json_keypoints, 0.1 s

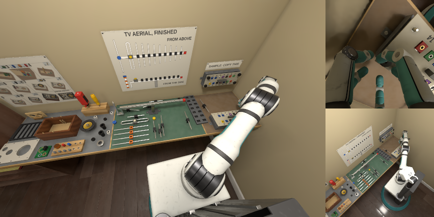R 432 -616 73, 0 -1 -100, 32 95 -1, 53, tips 0 -33 147, 14 -17 141, 20 28 146, -20 28 147, -33 -11 147. Base. Camera 17 165 758, 63 -14 -77, -23 -97 0
{"arm": {"points": [431.7, -614.9, 192.6, 420.6, -650.2, 72.8, 444.0, -581.5, 72.3], "thumb": [0.0, -33.4, 146.6], "index": [13.7, -16.9, 141.1], "middle": [20.3, 28.1, 146.4], "ring": [-20.5, 28.1, 146.8], "little": [-32.9, -10.8, 146.6]}, "base": [0.0, 0.0, 0.000]}

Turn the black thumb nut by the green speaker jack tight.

{"arm": {"points": [423.1, -612.6, 187.3, 414.9, -637.2, 67.3, 432.1, -587.8, 67.4], "thumb": [0.0, -22.4, 146.6], "index": [18.9, -6.1, 146.5], "middle": [13.3, 19.1, 146.4], "ring": [-13.5, 18.0, 146.8], "little": [-21.9, -6.8, 146.6]}, "base": [0.1, 0.0, 0.000]}
